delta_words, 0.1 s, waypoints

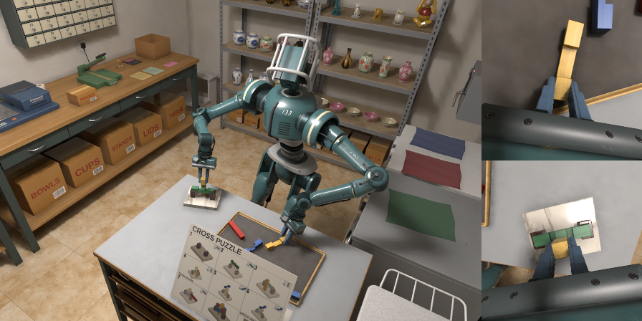R -150 1059 1277, -6 96 -26, -99 -2 16, 21. L 225 1155 1001, -32 93 -18, -50 0 87, 21. Base. Camera 1177, 2 59 81, 100 -3 0

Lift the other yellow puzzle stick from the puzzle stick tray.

R down 1 open 13 L up 1 away 1 tipaway 0 close 21 B500500500
